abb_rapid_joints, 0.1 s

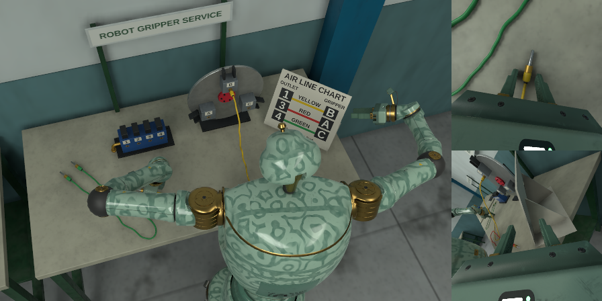R joints 77 67 -86 64 -42 83 -92, 540 -380 179, 30 88 -36, 74 -45 -50, 50. L joints 86 85 -116 124 73 -86 156, 322 460 15, 8 33 -94, 98 -22 1, 36. Torso joints 325. Base. Camera -507 252 1647, 52 -6 -85, -7 -100 3
T_ROB_R: MoveAbsJ [77.5,67.5,-86.0,64.5,-41.8,83.2,-91.6], vmax, fine, tool0;
T_ROB_R: g_MoveTo 49.8;
T_ROB_L: MoveAbsJ [86.5,85.0,-116.4,124.5,73.2,-85.8,155.6], vmax, fine, tool0;
T_ROB_L: g_MoveTo 35.8;
Set_torso [325.3];
Set_base [0.0,0.0,0.0];

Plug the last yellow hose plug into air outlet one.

T_ROB_R: MoveAbsJ [77.5,67.4,-86.0,64.6,-41.9,83.1,-91.5], vmax, fine, tool0;
T_ROB_L: MoveAbsJ [86.2,84.9,-116.6,124.2,72.7,-85.3,155.6], vmax, fine, tool0;
T_ROB_L: g_MoveTo 0.0;
